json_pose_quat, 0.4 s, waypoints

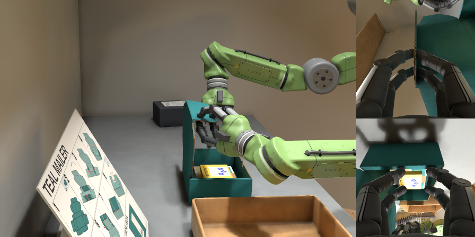R 513 -130 96, 2 50 -87, -100 4 0, 35, tips 19 -25 147, 18 26 147, -18 25 147, -18 -25 147. L 578 41 207, 42 -90 10, 22 -1 -98, 0, tips 18 5 146, 18 -7 147, -18 -6 146, -18 7 146. Base. Camera 767 1185 517, -10 -96 -26, -99 10 2
{"right": {"position": [0.513, -0.130, 0.096], "rotation": [0.187, -0.669, 0.697, 0.178], "gripper": 0.035, "thumb": [0.019, -0.025, 0.147], "index": [0.018, 0.026, 0.147], "middle": [-0.018, 0.025, 0.147], "ring": [-0.018, -0.025, 0.147]}, "left": {"position": [0.578, 0.041, 0.207], "rotation": [0.230, -0.083, 0.665, -0.706], "gripper": 0.000, "thumb": [0.018, 0.005, 0.146], "index": [0.018, -0.007, 0.147], "middle": [-0.018, -0.006, 0.146], "ring": [-0.018, 0.007, 0.146]}, "base": [0.000, 0.000, 0.000]}

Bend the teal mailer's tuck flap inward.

{"right": {"position": [0.511, -0.131, 0.087], "rotation": [0.187, -0.669, 0.696, 0.180], "gripper": 0.034, "thumb": [0.019, -0.025, 0.146], "index": [0.018, 0.025, 0.148], "middle": [-0.018, 0.026, 0.147], "ring": [-0.018, -0.026, 0.147]}, "left": {"position": [0.581, 0.041, 0.225], "rotation": [0.044, -0.267, 0.711, -0.649], "thumb": [0.018, -0.009, 0.138], "index": [0.018, 0.016, 0.133], "middle": [-0.018, 0.014, 0.134], "ring": [-0.018, -0.014, 0.133]}}
